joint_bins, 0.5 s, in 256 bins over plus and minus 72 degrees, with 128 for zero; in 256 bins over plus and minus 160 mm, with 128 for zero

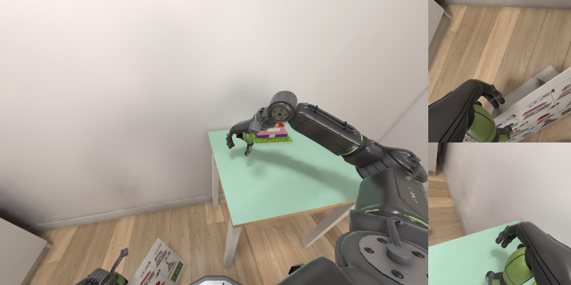R joints 61 71 -42 119 80 -77 18, 445 -284 840, -1 0 -100, 91 42 -1, 54, tips 15 13 124, 24 81 125, 6 81 125, -10 41 66, -21 39 60. L joints 36 30 -99 45 61 -30 83, 357 294 267, -35 -35 -87, -63 -60 49, 41, tips 15 -18 124, 24 -74 125, 6 -73 126, -10 -41 66, -22 -39 60. Torso joints 213. Base. Head -23 38. Camera 100 -34 1194, 72 -31 -62, -39 -92 0

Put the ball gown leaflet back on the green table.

128 128 128 128 128 128 128 143 128 128 128 128 128 128 128 128 128 128 128 128 128 128 128 124 121 130 116 132 132 122 61 128 123 128 128 134 128 128 136 128 128 128 128 128 128 128 128 128 128 128 128 128
